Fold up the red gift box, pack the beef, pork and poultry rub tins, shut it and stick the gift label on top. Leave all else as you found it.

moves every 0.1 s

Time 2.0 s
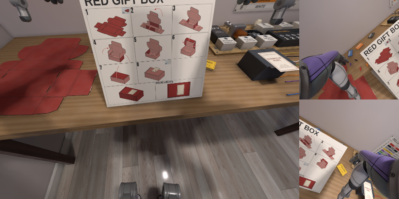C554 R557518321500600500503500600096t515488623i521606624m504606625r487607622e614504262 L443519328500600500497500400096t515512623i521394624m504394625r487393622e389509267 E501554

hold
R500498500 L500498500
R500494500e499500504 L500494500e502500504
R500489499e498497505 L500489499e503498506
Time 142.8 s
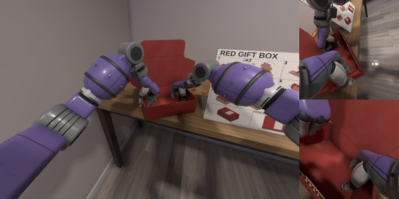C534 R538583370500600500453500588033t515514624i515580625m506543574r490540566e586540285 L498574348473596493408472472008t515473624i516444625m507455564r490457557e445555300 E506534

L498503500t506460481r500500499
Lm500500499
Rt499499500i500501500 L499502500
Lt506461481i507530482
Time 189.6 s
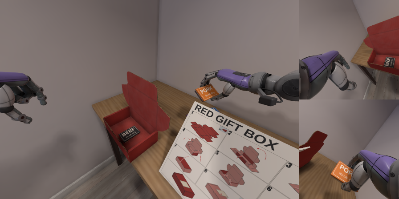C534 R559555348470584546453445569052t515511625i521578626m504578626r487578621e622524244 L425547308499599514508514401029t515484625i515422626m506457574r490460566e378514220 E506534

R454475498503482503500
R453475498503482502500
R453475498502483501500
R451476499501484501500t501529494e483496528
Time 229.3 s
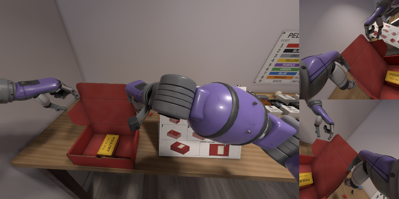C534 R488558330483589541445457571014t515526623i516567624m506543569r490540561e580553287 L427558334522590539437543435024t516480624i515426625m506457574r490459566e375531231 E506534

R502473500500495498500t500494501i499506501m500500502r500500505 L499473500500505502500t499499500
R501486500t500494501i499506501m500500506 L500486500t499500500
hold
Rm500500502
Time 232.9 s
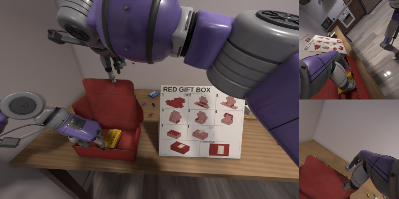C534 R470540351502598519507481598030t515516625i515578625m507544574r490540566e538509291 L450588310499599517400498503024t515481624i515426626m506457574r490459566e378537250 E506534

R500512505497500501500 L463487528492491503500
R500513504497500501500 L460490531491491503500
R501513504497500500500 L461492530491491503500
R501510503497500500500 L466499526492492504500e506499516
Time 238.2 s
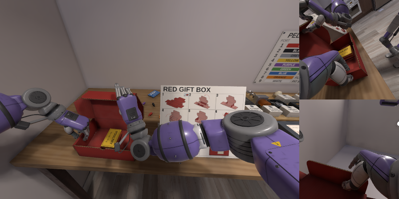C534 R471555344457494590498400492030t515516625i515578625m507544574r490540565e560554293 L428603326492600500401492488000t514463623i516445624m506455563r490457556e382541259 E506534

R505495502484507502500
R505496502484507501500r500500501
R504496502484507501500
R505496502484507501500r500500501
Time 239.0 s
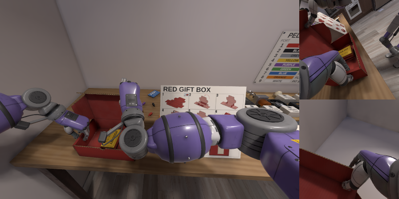C534 R478553345474538589504408540030t515516625i515578625m507544574r490540567e565551292 L428603326492600500401492488000t514463623i516445624m506455563r490457556e382541259 E506534

R520492497483503500500r500501500
R526493496483502501500e523488496
R533494496483502501500e531486493
R539494497484501501500e537486489 Lt507474488i505523488
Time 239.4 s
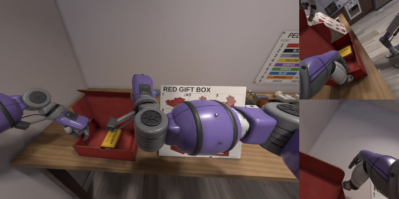C534 R490551342476558578506421561030t515516625i515578625m507544574r490541566e574546291 L428603326492600500401492488000t514463623i516445624m506455563r490457556e382541259 E506534

R541496498486500501500e541489484
R534498498489500501500e533491485
R519499499
Lt507473487
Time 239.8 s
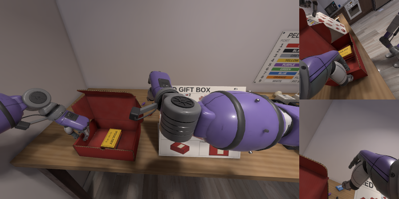C534 R501550341475567570506429570030t515516625i515578625m507544574r490541566e587543285 L428603326492600500401492488000t515463623i516445623m506455563r490457556e382541259 E506534

hold
hold
Lt507472487i505524488
L500500500
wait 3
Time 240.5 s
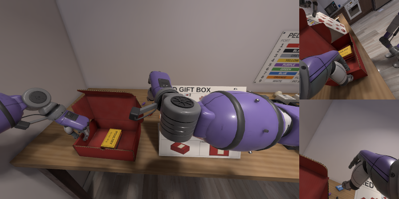C534 R501550341475567570506429570030t515516625i515578625m507544574r490541566e587543285 L428603326492600499401491488000t515463623i516444624m506455563r490457556e382541259 E506534

R499502501498497499500t500499500i500501500 Lt506475489i504522489
R499504501496495499500t500493500i500506500 Lt503488496i502510496
R500505501496494498500t500488500i500512500 Lt500501500i499500500
R499505501496493498500t500489500i500511500 L500499500t500501500i499499500
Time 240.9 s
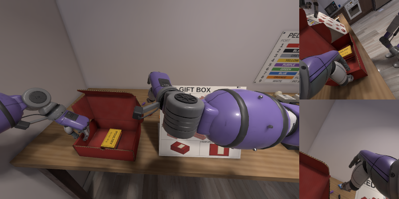C534 R501552341473571565501432573039t515510625i515584626m507544574r490541566e589542284 L428603326492600499401492488000t515464623i517444624m506455563r490457556e382541259 E506534

R498505501496493499500t500493500 L500488500t500501500i499498500
R499505502496494499500 L499476500t501501500i500498500
R499505501496493498500 L494467498t500503500i500497500
R499505500496493498500 L487466496t500512500i499488500m500502503r500502504
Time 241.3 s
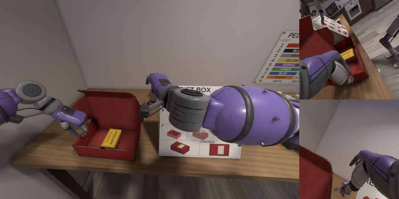C534 R500554342468575558492437577049t515503625i515590626m507544574r490541566e592541282 L427594325491600500401491488003t515466623i516441624m506455563r490457556e381539258 E506534

R499505501496494499500 L475468493500499499500t500517501i499482501m500501503r500501505
R498505501496494499500 L467471492500497498500t500519501i499479501m500501507r500501505
R498505501496493498500 L473474498501493494500t501519501i500480501m500500506r500501506
R499505500496493498500e505492497 L487479504501488490500t500515500i500485500m500500506
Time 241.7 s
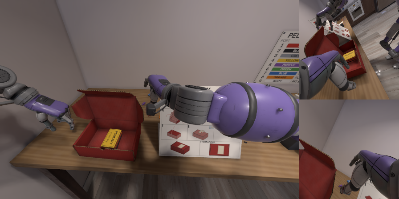C534 R499557342465579550483442579049t515503625i515590626m507544574r490541566e595540281 L417581323496600500402496483035t515487625i515417625m506457570r490459562e379536251 E506534

R499506501496494498500 L496483508502486489500t500510500i500492500m500500504r500501504
R499506501496494499500 L499485509502485489500m500500503
R498505500496493499500 L499486509503486489500
R499505500496493499500 L499486509503486488500
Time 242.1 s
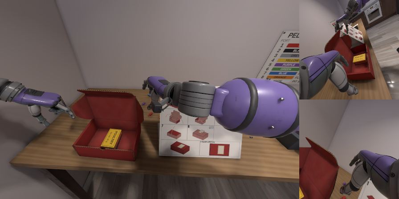C534 R499559342462582542474447581049t515503625i515590626m507544574r490541566e596537280 L416574327512599504408513463049t515497624i515409625m506457574r490460566e377535247 E506534

L498487508503485488500
R500501501 L498487508503485488500
L498487507503485488500
L497487507503485488500
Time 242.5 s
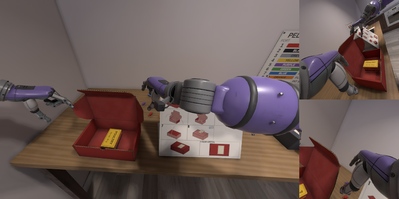C534 R498560342461583539471448581049t515503625i515590626m507544574r490541566e596537280 L416568330527595513422530445049t515497625i515409625m506456574r490460566e376533241 E506534

L497487506503486488500
L497487506503486488500
L497487507503485488500
L498488508502486489500
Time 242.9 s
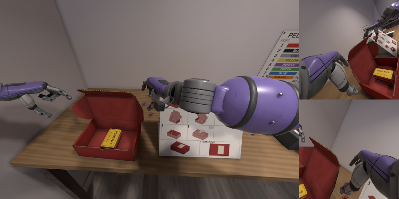C534 R498560342461583539471448581049t515503625i515590626m507544574r490541566e596537280 L415562334540589524442544432049t515497625i515409625m506456574r490460566e375531235 E506534

L503491516502489491500
R500500500 L508495525502492493500
L513498532501495496500
L515500532
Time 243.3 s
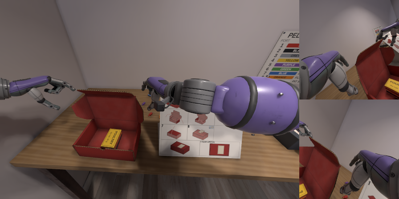C534 R498560342461583539471449581049t515503625i515590626m507544574r490541566e596537280 L418560343545584530456551426049t515497625i515409625m506456574r490460566e376533240 E506534

L510500521
hold
L500499500
hold
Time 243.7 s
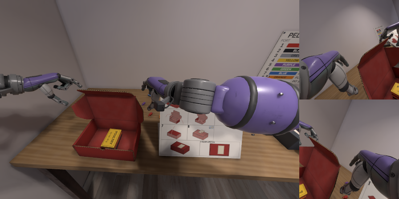C534 R498560342461583539471448581049t515503625i515590626m507544574r490541566e596537280 L421560349545584531456551426049t515497625i515409625m506456574r490460566e377535245 E506534

hold
hold
R496507505 L505508504
R491515510499499500500 L510515508
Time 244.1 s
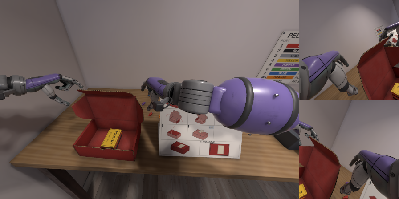C534 R497562343461583539471449581049t515503625i515590626m507544574r490541566e596538280 L422562350545584531456551426049t515497625i515409625m506456574r490460566e377535246 E506534

R487518510498497502500 L514518508498502498500
R486516507497496504500 L515516504496505496500
R486510500495493508500 L514510497493508493500
R486505495493489511500e501501499 L513505493491510491500e505502513
